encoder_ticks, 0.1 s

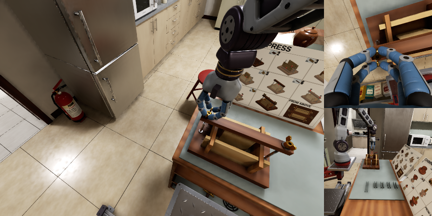R joints -34 6 128 0 46 137, 614 211 178, 0 -1 -100, -22 -98 1, 3, tips 18 -11 147, 18 8 147, -18 12 147, -18 -10 147. Torso joints 368. Base. Camera 294 226 534, 55 29 -78, 47 -88 0
1663,2121,3507,2045,2568,3605,3,18,-11,147,18,8,147,-18,12,147,-18,-10,147,368,0,0,2048

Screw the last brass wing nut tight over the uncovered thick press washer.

1663,2095,3489,2045,2610,3596,2,17,-13,147,18,7,146,-18,14,147,-18,-6,145,368,0,0,2048
